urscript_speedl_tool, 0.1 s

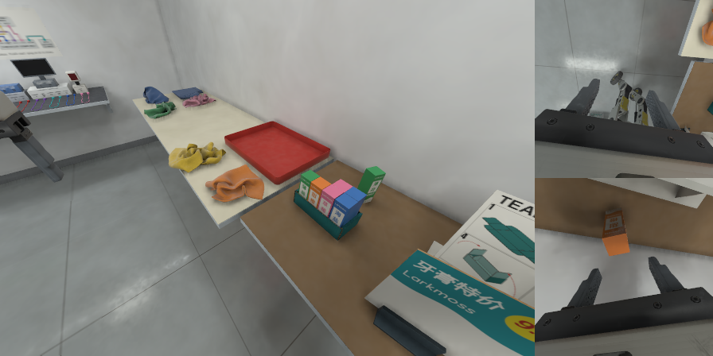R 757 320 182, 15 94 30, -90 0 44, 76. L -387 182 208, 0 100 0, 87 0 50, 75. Base. Head 0 40. Camera 1349, 0 64 77, 100 0 0

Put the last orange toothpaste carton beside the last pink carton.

speedl(in_tool([0.042, -0.026, 0.110, 0.01, -0.04, 0.01]), a=5) # right
rq_move(79) # right
speedl(in_tool([0.000, 0.000, 0.000, 0.00, 0.00, 0.00]), a=5) # left
rq_move(82) # left
set_base([0.000, 0.000, 0.00])
set_head([0.00, 0.00])
